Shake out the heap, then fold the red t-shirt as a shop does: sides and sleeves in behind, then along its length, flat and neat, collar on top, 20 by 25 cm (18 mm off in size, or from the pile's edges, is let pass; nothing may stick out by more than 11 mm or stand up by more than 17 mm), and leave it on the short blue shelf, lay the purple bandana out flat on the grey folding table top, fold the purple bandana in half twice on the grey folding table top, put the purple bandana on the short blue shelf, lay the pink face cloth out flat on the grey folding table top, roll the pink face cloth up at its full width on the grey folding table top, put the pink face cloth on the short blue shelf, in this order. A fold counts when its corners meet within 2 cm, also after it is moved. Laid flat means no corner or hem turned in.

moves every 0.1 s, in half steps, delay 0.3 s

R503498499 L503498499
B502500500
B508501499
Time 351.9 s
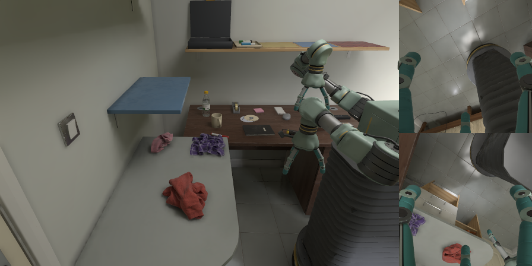C528 R629604506500600500499500400142t500418647i571541647m429541647e642574567 L601642440500600500501500600142t500582647i571459647m429459647e619591373

R501498498 B516503498
B525505497
B533506497
B541506496
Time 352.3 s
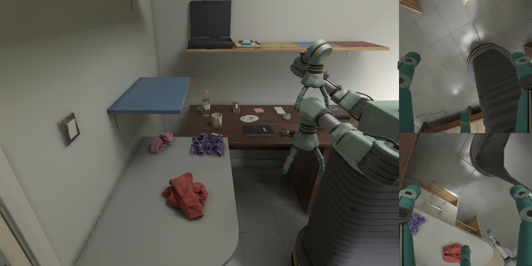C528 R628604506500600500499500400142t500418647i571541647m429541647e641574567 L600641440500600500501500600142t500582647i571459647m429459647e618591373

B547507495
B551508494
B554509494
B556509494
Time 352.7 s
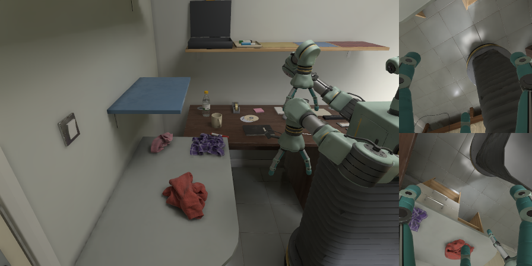C528 R614604504500600500498500400142t500418647i571541647m429541647e630575566 L584642439500600500502500600142t500582647i571459647m429459647e605591371

B557509494
B557509494
B555509494
B552509495
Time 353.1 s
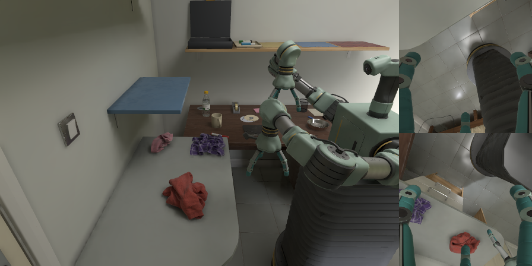C528 R593604502500600500497500400142t500418647i571541647m429541647e610574564 L562642437500600500503500600142t500582647i571459647m429459647e582591370

B548508495
B543507496
B536506496
B528505497
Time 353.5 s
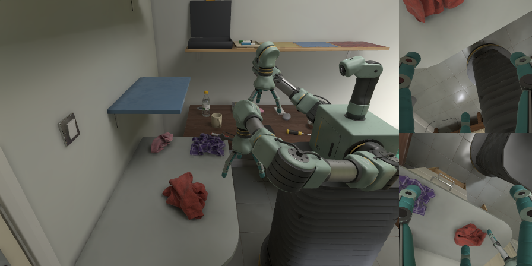C528 R571604501501600500495500400142t500418647i571541647m429541647e589574562 L540642436500600500505500600142t500582647i571459647m429459647e558591369

B520503498
B511502499
hold
hold
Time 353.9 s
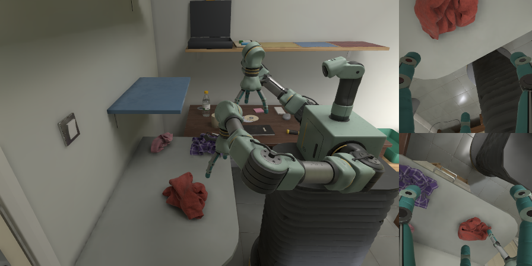C528 R557604500501600500494500400142t500418647i571541647m429541647e575574561 L525642436500600500506500600142t500582647i571459647m429459647e542591368

hold
hold
hold
hold
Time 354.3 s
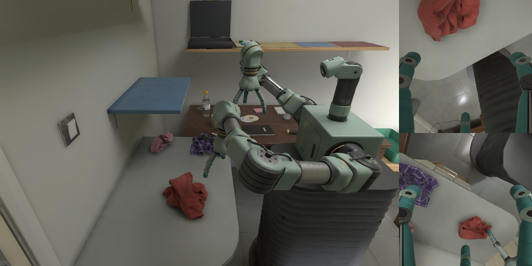C528 R557604500500600500494500400142t500418647i571541647m429541647e573574561 L524641436500600500506500600142t500582647i571459647m429459647e539591368

hold
hold
hold
hold
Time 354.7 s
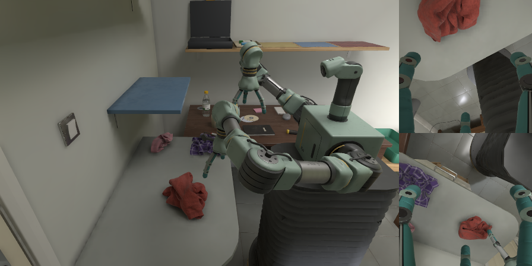C528 R556604500500600500494500400142t500418647i571541647m429541647e573574561 L524642436500600500506500600142t500582647i571459647m429459647e539591368

hold
L492502493t500497500i497502500m503502500
L483504486t500488500i490506500m510506500
L468510476500498500500t500488500i490506500m510506500
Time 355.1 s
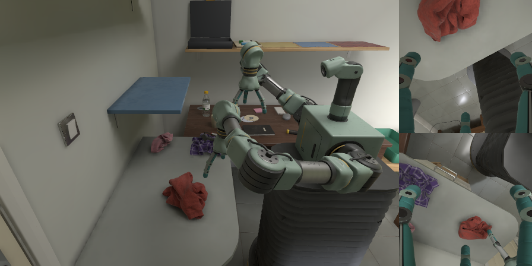C528 R556604500500600500494500400142t500418647i571541647m429541647e573574561 L524642436500600500506500600142t500582647i571459647m429459647e539591368

L458516468500496500500t500490500i491505500m509505500
L453522465t500494500i490505500m510505500
L451528464500496500500t500495500i490505500m510505500
L452530467t500495500i491506500m509506500
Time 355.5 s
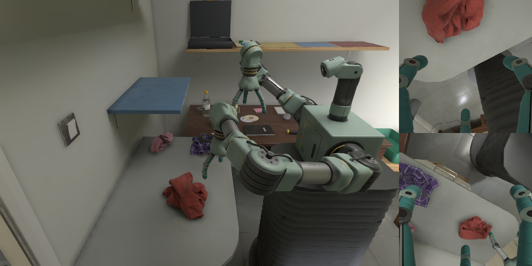C528 R556604500500600500494500400142t500418647i571541647m429541647e573574561 L521643434500600500506500600125t500570647i561465647m439465647e539591367

L453536470501496503500t500494500i491506500m509506500
L456540472501496503500t500493500i490506500m510506500
L459544475t500492500i490505500m510506500
L464548478500496500500t500491500i490506500m510506500
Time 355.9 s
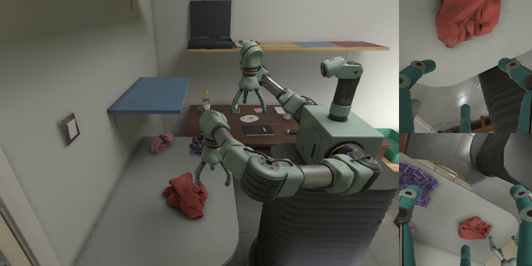C528 R556604500500600500494500400142t500418647i571541647m429541647e573574561 L512648428501600500504500600103t500563647i550471647m450471647e540594364

L468554483t500491500i490506500m510506500
L473558487t500492500i489506500m511506500
L476560489t500491500i489506500m511506500
L481560492t500488500i495503500m505503500
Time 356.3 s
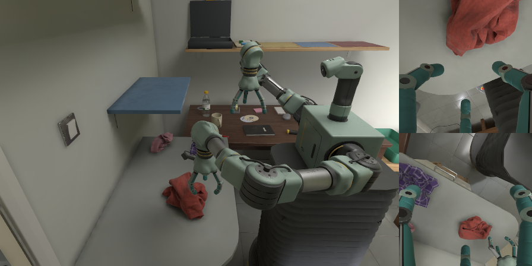C528 R556604500500600500494500400142t500418647i571541647m429541647e573574561 L505656424500600500501500600078t500553647i538478647m462478647e539599362

L485560494t500488500i496502500m504502500
L491552495t500488500
L493542496t500494498i490506497m510505497
L498524499t500497500i499501500m501500500
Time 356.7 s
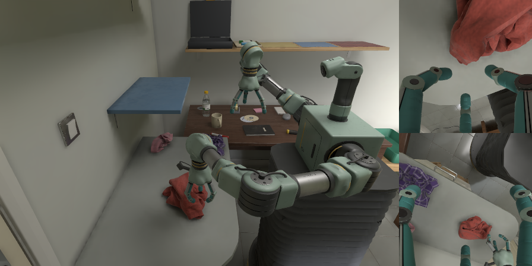C528 R556604500500600500494500400142t500418647i571541647m429541647e573574561 L500666423500600500501500600054t500540647i528484647m472484647e538605363

Lt500498500
L503500499i504498501m496498501
hold
hold
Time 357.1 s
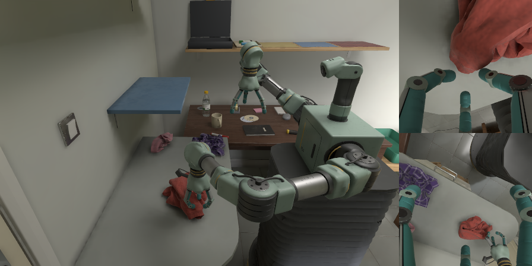C528 R556604500500600500494500400142t500418647i571541647m429541647e573574561 L499673422500600500501500600041t500532646i523487646m477486646e537610363

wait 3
L503496499
hold
L503494499
L503496499
hold
hold
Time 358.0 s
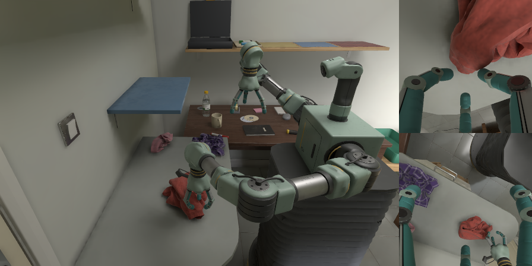C528 R556604500500600500494500400142t500418647i571541647m429541647e573574561 L499673422500600500501500600045t500530647i526485647m474485647e537610363

L503520499
L504542500
L504562500
L504562500
L504544500
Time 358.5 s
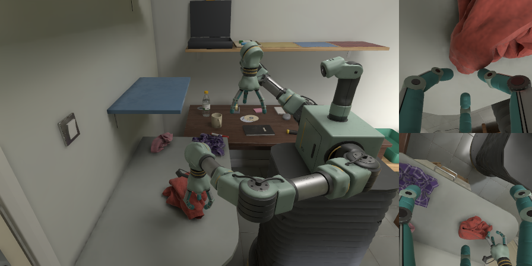C528 R556604500500600500494500400142t500418647i571541647m429541647e573574561 L499674422500600500501500600045t500530647i526485647m474485647e537610363

hold
hold
hold
L501498498
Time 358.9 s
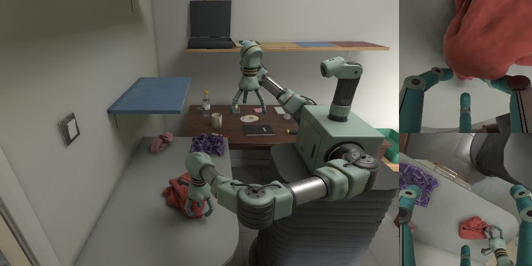C528 R556604500500600500494500400142t500418647i571541647m429541647e573574561 L500684422500600500501500600045t500530647i526485647m474485647e537616363

L501502498
L501508498
L503510499
L503512499499500502500
L502512501
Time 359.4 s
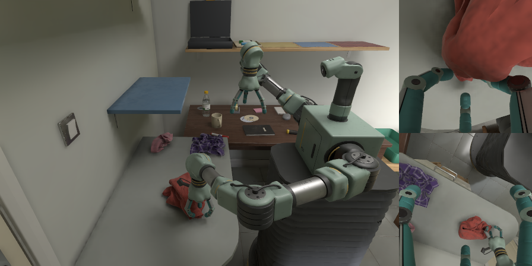C528 R556604500500600500494500400142t500418647i571541647m429541647e573574561 L500685422500600500501500600045t500530647i526485647m474485647e537617363

L502512501
L503512499
L503512499
L503512499
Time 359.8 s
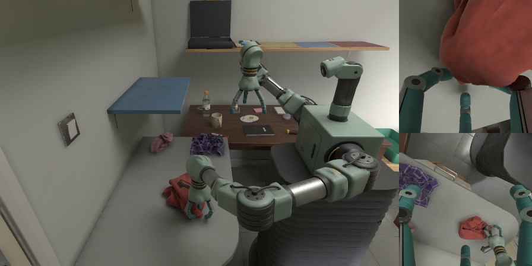C528 R556604500500600500494500400142t500418647i571541647m429541647e573574561 L500687422499600500501500600045t500530647i526485647m474485647e537618363

L501514498
L501496498
L502496496
hold
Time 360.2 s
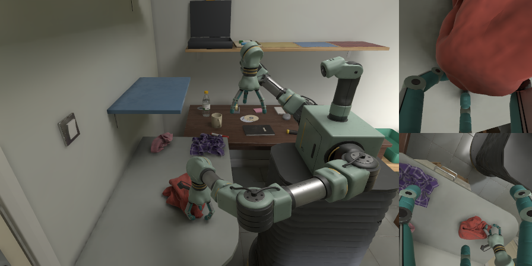C528 R556604500500600500494500400142t500418647i571541647m429541647e573574561 L500689423499600500501500600044t500529646i526485647m474485647e537620363

Lt500501501
hold
hold
hold
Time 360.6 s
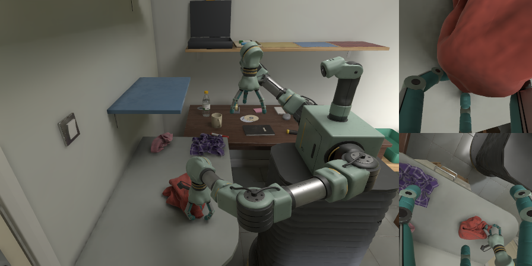C528 R556604500500600500494500400142t500418647i571541647m429541647e573574561 L499689422500600500501500600044t500530646i526485647m474485647e537620363

hold
L503500499
L503502499
hold
Lt500501500
hold
hold
Lt500501500
L503502499
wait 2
Lt500496501i495503500m505503500
hold
Lt500496500
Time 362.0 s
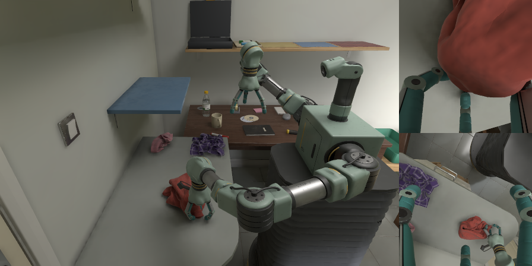C528 R556604500500600500494500400142t500418647i571541647m429541647e573574561 L500689422499600500501500600045t500530646i526485647m474485647e537620363

Lt500494500i495503500m505503500
Lt500494500i495503500m505503500
Lt500499500i495503500m505503500
L503502495i495503500m505503500
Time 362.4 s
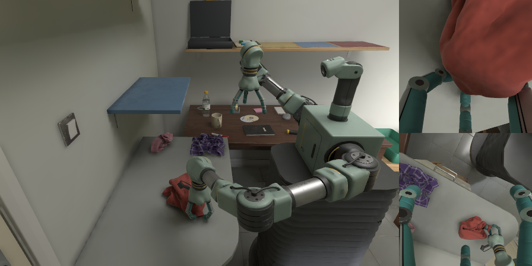C528 R556604500500600500494500400142t500418647i571541647m429541647e573574561 L500689423499600500501500600036t500528647i522488647m478487647e537620363

Lt500501499i495503500m505503500
Li495503500m505503500
Li494503500m505503500
Li494503499m505503499
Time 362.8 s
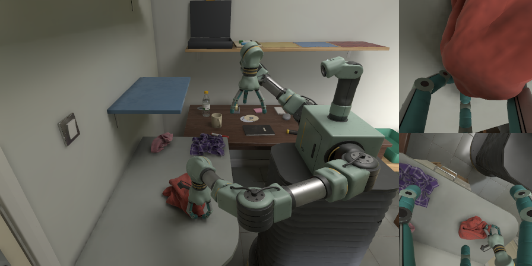C528 R556604500500600500494500400142t500418647i571541647m429541647e573574561 L500689423499600500501500600026t500527647i516491647m484491647e537620363

Li494503499m505503499
Li494503499m505503499
Li495503500m505503500
Li494503499m505503500
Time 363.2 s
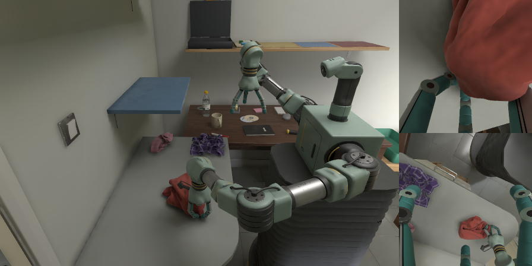C528 R556604500500600500494500400142t500418647i571541647m429541647e573574561 L500689422499600500501500600019t500527647i511494647m489494647e537620363

Li493504499m506503499
Li492504498m508503498
Li496501498m509503498
Lt500490497i484508490m517507490
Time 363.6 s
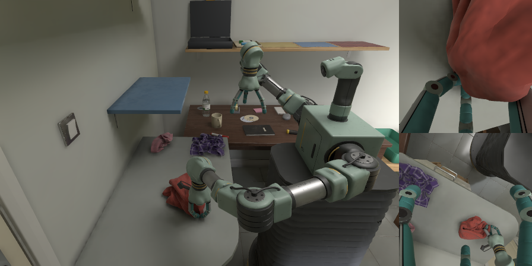C528 R556604500500600500494500400142t500418647i571541647m429541647e573574561 L500689422499600500501500600015t500528647i508496649m491497649e537620363

Lt500481492i473514479m527513479
Lt500475488i464517470m534517470
hold
Lt500483491m533513472
L503500499
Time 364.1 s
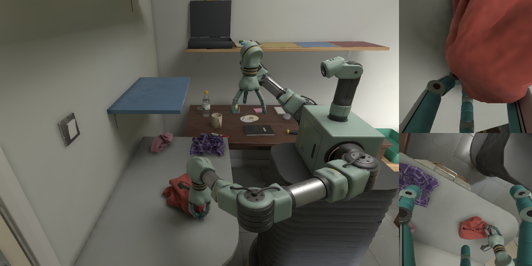C528 R556604500500600500494500400142t500418647i571541647m429541647e573574561 L500689422499600500501500600008t500520644i509501648m493501648e537620363

L501502498
hold
hold
hold
hold
L503502499
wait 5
